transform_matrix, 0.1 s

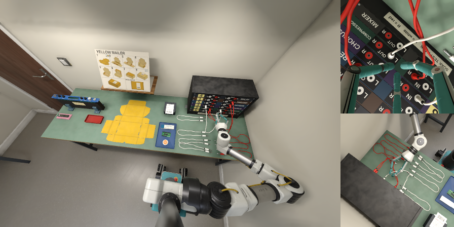R 634 -347 975, 91 -10 -41, 0 97 -23, 15, tips 0 -14 200, 13 7 200, -12 7 199. Base. Camera 73 0 1861, 50 9 -86, 16 -99 -1
matrix: -0.420 -0.001 0.907 0.634 -0.210 0.973 -0.096 -0.347 -0.883 -0.231 -0.409 0.975; gripper: 0.015; thumb: 0.000 -0.014 0.200; index: 0.013 0.007 0.200; middle: -0.012 0.007 0.199
base: 0.000 0.000 0.000

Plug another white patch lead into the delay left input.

matrix: -0.625 0.173 0.761 0.609 0.107 0.985 -0.136 -0.302 -0.773 -0.004 -0.634 1.006; index: 0.012 0.007 0.200; middle: -0.012 0.007 0.200
